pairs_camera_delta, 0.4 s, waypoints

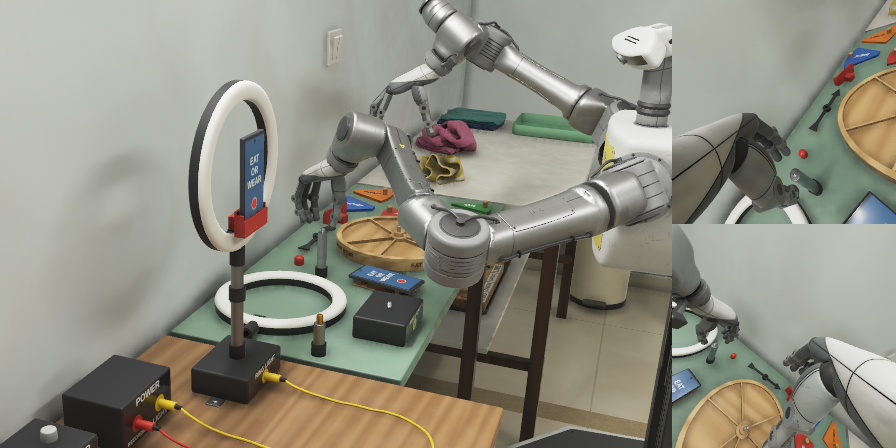R 145 -207 1866, -4 94 33, -96 -12 23, 104, tips 9 -10 133, 25 112 135, 7 113 135, -11 113 131. L -27 -11 1775, -4 94 33, 70 26 -66, 43, tips 14 -21 134, 25 -80 136, 6 -81 135, -11 -81 131. Base. Camera 1490, 4 -94 -33

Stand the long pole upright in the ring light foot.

R: position x=+0 y=+0 z=+0 rotation rx=+0.0 ry=+0.0 rz=+0.1 | L: position x=-3 y=+52 z=+18 rotation rx=+0.1 ry=-2.0 rz=-0.3 grip=-9 thumb thumb_x=+1 thumb_y=-5 thumb_z=+0 index index_x=+0 index_y=+6 index_z=+0 middle middle_x=+0 middle_y=+6 middle_z=+0 ring ring_x=+0 ring_y=+6 ring_z=+0
